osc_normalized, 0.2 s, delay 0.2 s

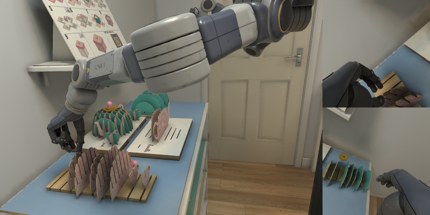R 540 -269 316, 0 0 -100, 100 0 0, 96, tips 15 -12 123, 21 106 124, 4 106 125, -13 107 122, -28 104 102. L 515 432 125, -4 -3 -100, -97 -25 4, 12, tips 15 -33 125, 24 -60 126, 6 -61 125, -10 -40 66, -21 -39 60. Base. Camera -56 787 436, 55 -77 -32, -82 -57 -6

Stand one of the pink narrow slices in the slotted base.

[0.000, 0.000, 0.000, 0.000, 0.000, 0.000, -1.00, 0.000, 0.000, 0.000, 0.000, 0.000, 0.000, 0.000, 0.000, 0.000, 0.000, 0.000, 0.000, 0.000, 0.000, 0.000, 0.001, -0.002, -0.023, 0.000, 0.000, 0.000, 0.75, 0.000, 0.000, 0.000, 0.000, 0.000, 0.000, 0.000, 0.000, 0.000, 0.000, 0.000, 0.000, 0.000, 0.000, 0.000, 0.000, 0.000, 0.000]
